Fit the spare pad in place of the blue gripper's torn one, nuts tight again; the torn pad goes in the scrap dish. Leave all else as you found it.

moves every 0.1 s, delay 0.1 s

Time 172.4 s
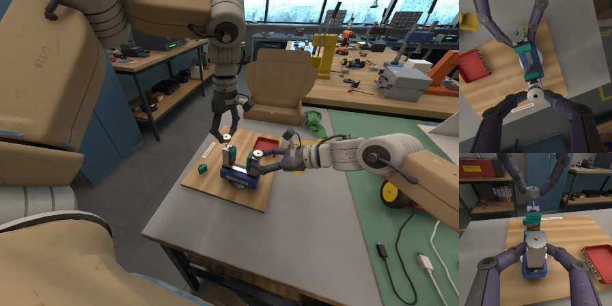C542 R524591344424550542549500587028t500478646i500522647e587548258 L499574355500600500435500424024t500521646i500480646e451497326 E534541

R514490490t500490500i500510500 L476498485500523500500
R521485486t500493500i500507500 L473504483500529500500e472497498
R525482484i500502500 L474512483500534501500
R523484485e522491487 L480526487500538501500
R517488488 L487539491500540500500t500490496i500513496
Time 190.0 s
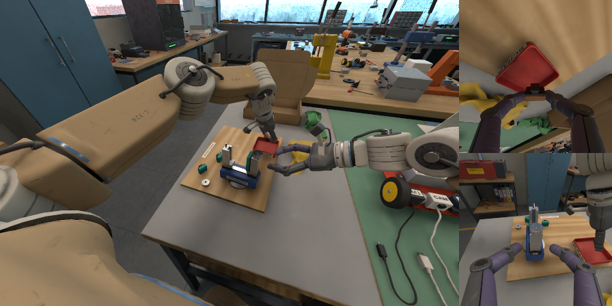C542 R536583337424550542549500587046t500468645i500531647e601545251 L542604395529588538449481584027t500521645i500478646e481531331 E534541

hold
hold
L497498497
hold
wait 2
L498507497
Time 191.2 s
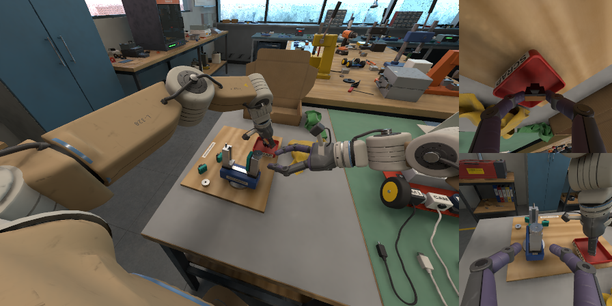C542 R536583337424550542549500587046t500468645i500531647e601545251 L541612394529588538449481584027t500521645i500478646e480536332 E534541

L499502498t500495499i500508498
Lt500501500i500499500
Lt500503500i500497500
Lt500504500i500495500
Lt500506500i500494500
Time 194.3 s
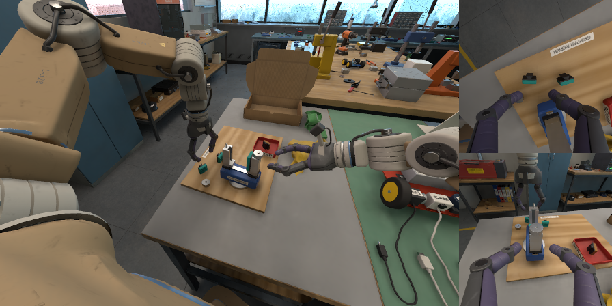C542 R536583338424550542549500587046t500468645i500531647e601545251 L478603360501600500568499573043t500530646i500470647e433513334 E534541

L494511495
L499503497
hold
hold
L500498499
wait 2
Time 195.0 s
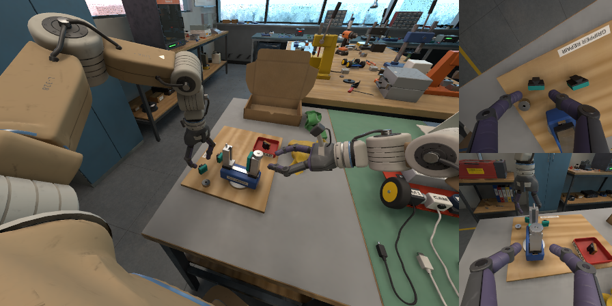C542 R536583338424550542549500587046t500468645i500531647e601545251 L477606359500600500570500572043t500530646i500470647e432516335 E534541

hold
hold
L501498499
hold
L501498499
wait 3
L500507499
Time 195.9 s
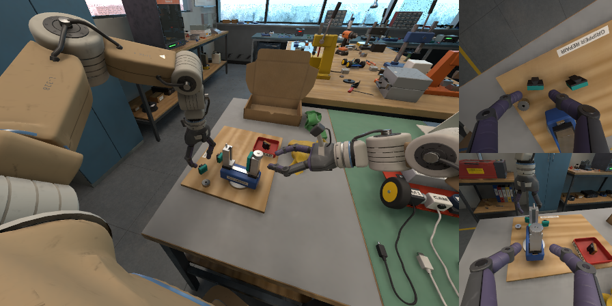C542 R536583338424550542549500587046t500468645i500531647e601545251 L477606360500600500570500572043t500530646i500470647e433516335 E534541

L500515499
L499518499e503517506
L500515499e503516505
L500512499e503513504
L500507499e505508503
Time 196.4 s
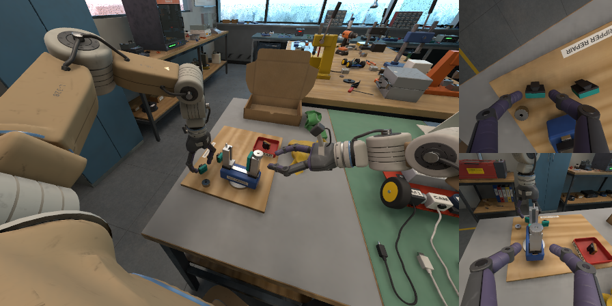C542 R536583337424550542549500587046t500468645i500531647e601545251 L477614360500600500570500572043t500530646i500470647e433522337 E534541

L500503498e505504502
hold
hold
L500498499500501500500t500495501i500507500
Lt500489501i500513500
Lt500489500i500513499
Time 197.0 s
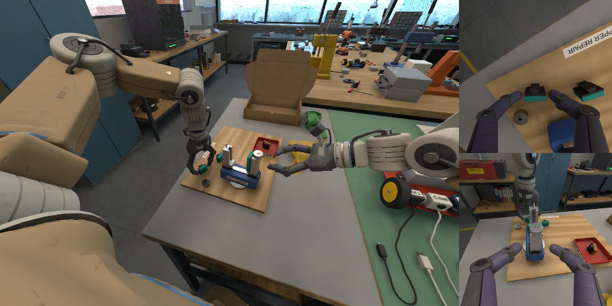C542 R536584338424550542549500587046t500468645i500531647e601545251 L477615360500600500570500571033t500525646i500475647e433523337 E534541

Lt500497499i500505499
Lt500491496i500516494
Lt500483493i500527488
Lt500478491i500531485
hold
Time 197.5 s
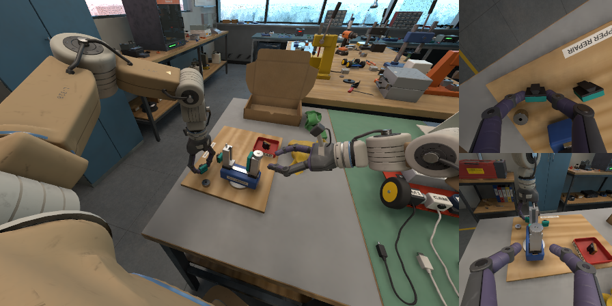C542 R536583338424550542549500587046t500468645i500531647e601545251 L477615360500600500570500571027t500523646i500479646e433522337 E534541

Lt500478491i500531486
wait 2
L501487498
L502475498501499500500
L506461497501496500500
L511452495500493500500
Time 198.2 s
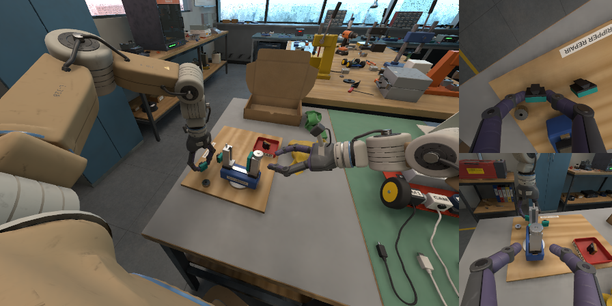C542 R536583337424550542549500587046t500468645i500531647e601545251 L478607360500600501569499573027t500522645i500479646e433518336 E534541

L515448494499491500500e516469490
L517445494499490500500e521464487
L518446494500490501500e523464484
L520449493500489501500e526465482
L525463492500490500500e530473484
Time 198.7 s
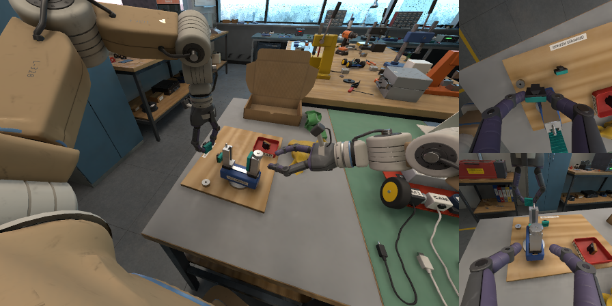C542 R536583338424550542549500587046t500468645i500531647e601545251 L487580358500600500555500584027t500522645i500479646e441501329 E534541

L532475490500491500500
L537488489500491500500
L537496489500492500500
L527504491500495500500
L516507494500497500500
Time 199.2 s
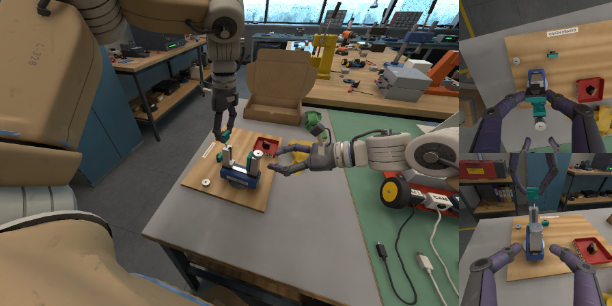C542 R536583338424550542549500587046t500468645i500531647e601545251 L503575353500600500542500591027t500522645i500479646e456497325 E534541

L506505497
L501502498
L499500498500500499500
hold
hold
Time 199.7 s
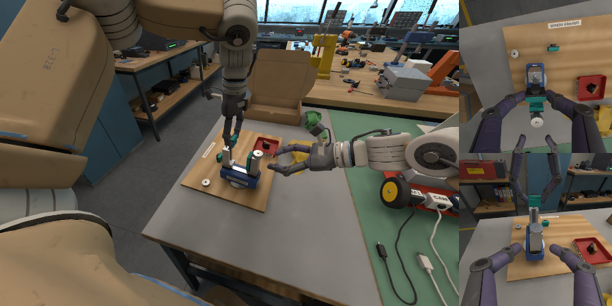C542 R536583338424550542549500587046t500468645i500531647e601545251 L505576353500600500541500591027t500522645i500479646e457498326 E534541

hold
L500506498
L499514498
L499515498
L499511499
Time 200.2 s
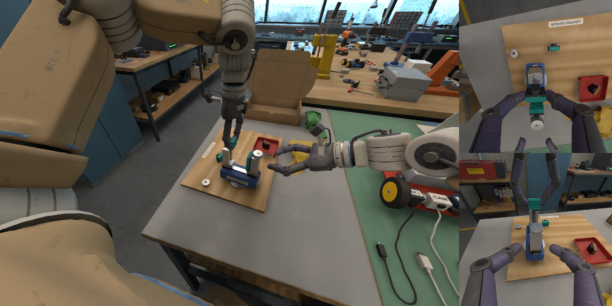C542 R536583338424550542549500587046t500468645i500531647e601545251 L505580353500600500541500591027t500522645i500479646e456501328 E534541

L499505498
hold
hold
hold
L500509499
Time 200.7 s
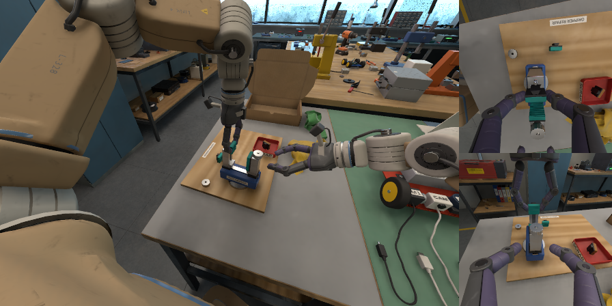C542 R536583338424550542549500587046t500468645i500531647e601545251 L505583353500600500541500591027t500522645i500479646e456502329 E534541

L500520499
L500526498500500501500
L500525498
L500518498
L500511498t500483494i500524491
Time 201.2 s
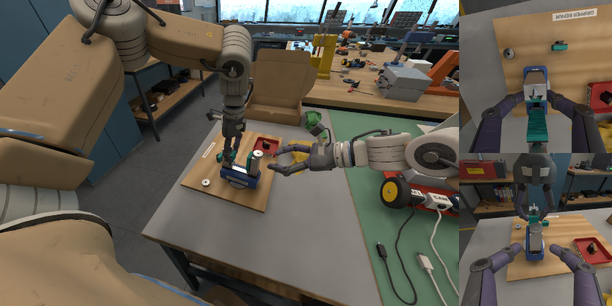C542 R536583338424550542549500587046t500468645i500531647e601545251 L505595353499600500541500591027t500522645i500479646e457508332 E534541

L500504498t500494499i500508498
Lt500501500i500499500
Lt500503500i500497500
Lt500505500i500496500
Lt500507500i500493500
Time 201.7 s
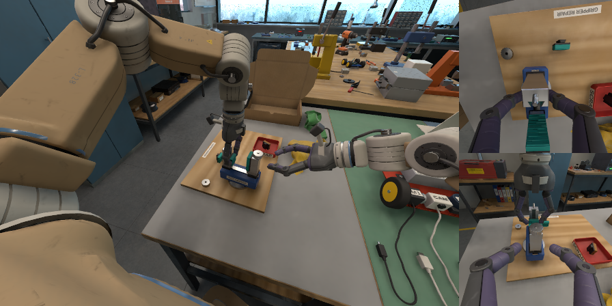C542 R536583338424550542549500587046t500468645i500531647e601545251 L505596353500600500541500591036t500527646i500475647e457509332 E534541

Lt500505500
Lt500502500i500496500
Li500499500
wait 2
L500488498
L500476498
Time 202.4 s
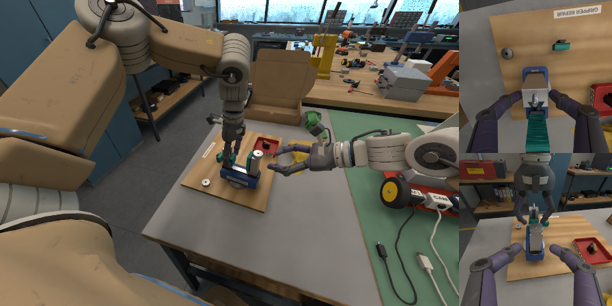C542 R536583338424550542549500587046t500468645i500531647e601545251 L505596353499600500541500591044t500530646i500470647e457508332 E534541

L500463498e503480488
L500457498
L500459499
L499467500
L495479508e507489490
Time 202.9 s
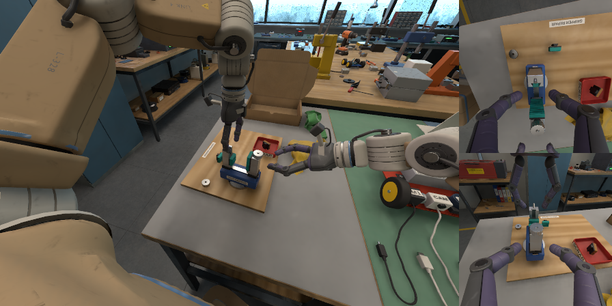C542 R536583338424550542549500587046t500468645i500531647e601545251 L505577353500600500541500591044t500530646i500470647e457498326 E534541

L491490516
L487496524
L486502526
L488511522
L491522516
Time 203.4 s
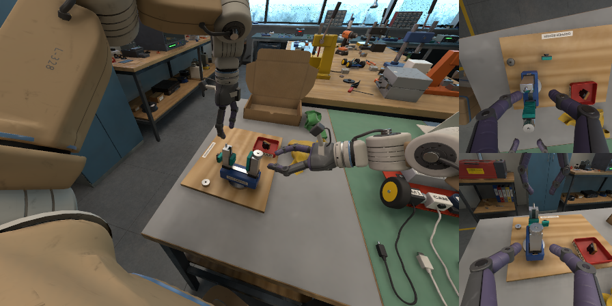C542 R536583338424550542549500587046t500468645i500531647e601545251 L499575364500600500541501591044t500530646i500470647e459498326 E534541

L492535514
L491544516
L490548518e500538520
L490545517
L492538511
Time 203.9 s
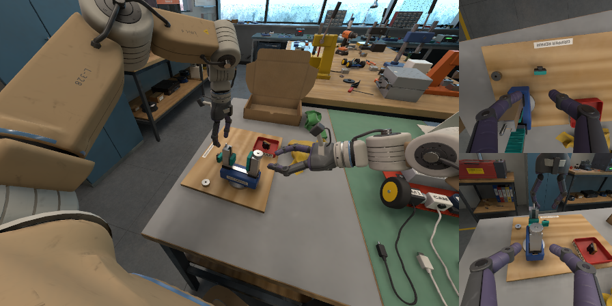C542 R536583338424550542549500587046t500468645i500531647e601545251 L494595373499600499541501591044t500530646i500470647e458513334 E534541

L496526505e501524508
L499513501
L499504499
hold
hold
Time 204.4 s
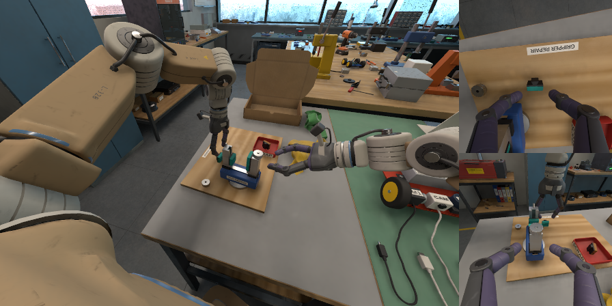C542 R536583337424550542549500587046t500468645i500531647e601545251 L493606376499600500541500591044t500530646i500470647e457519336 E534541

hold
L500507498500501499500
L500515497
L499517498500501500500
L499515498e505515503
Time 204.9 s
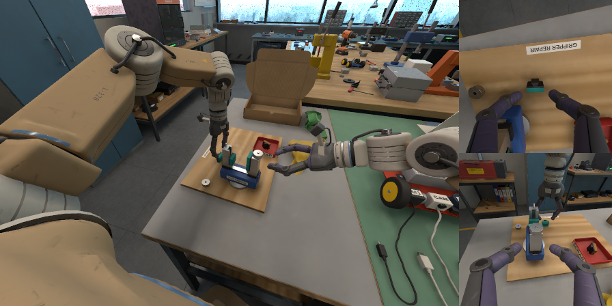C542 R536583337424550542549500587046t500468645i500531647e601545251 L493610376500600500542500591044t500530646i500470647e457522337 E534541

L500512498e503514503
L499508498e503511502
L500503498
L500500498
hold
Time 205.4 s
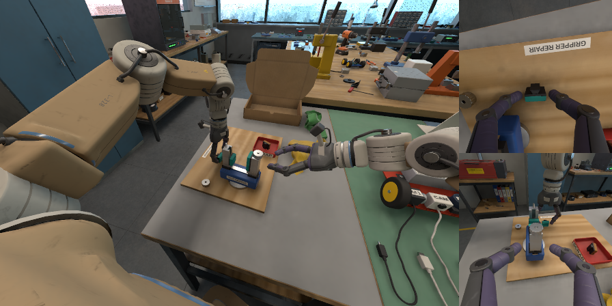C542 R536583337424550542549500587046t500468645i500531647e601545251 L493615376500600500542500591044t500530646i500470647e457526338 E534541

Lt500494500i500506500
Lt500488500i500512500
Lt500488500i500512500
Lt500497499i500505499
Lt500491496i500515494
